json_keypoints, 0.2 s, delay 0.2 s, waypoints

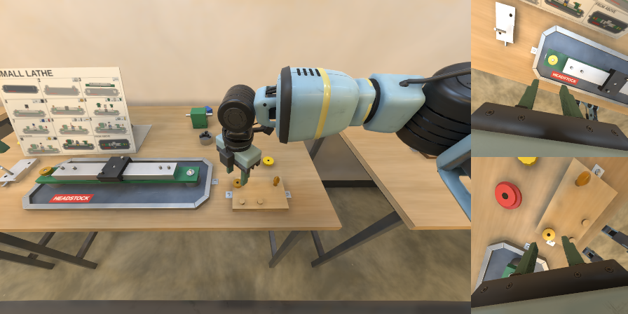R 476 -4 78, 0 1 -100, -73 -68 -1, 48. L 469 580 189, 1 0 -100, 12 -99 1, 42. Base. Head 0 46. Camera 197 0 444, 69 0 -72, 0 -100 0
{"right": {"points": [475.6, -5.0, 198.3, 500.2, 19.4, 78.5, 450.8, -27.0, 78.1]}, "left": {"points": [467.8, 580.4, 309.4, 472.5, 549.0, 189.6, 464.9, 610.6, 189.2]}, "base": [0.0, 0.0, 0.000], "head": [0.001, 0.808]}

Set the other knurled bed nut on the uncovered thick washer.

{"right": {"points": [476.1, -4.6, 194.3, 500.8, 19.3, 74.3, 450.3, -26.9, 74.3]}, "left": {"points": [468.5, 579.9, 309.3, 472.9, 548.4, 189.5, 465.1, 610.0, 189.1]}, "base": [0.0, 0.1, 0.000], "head": [-0.009, 0.808]}
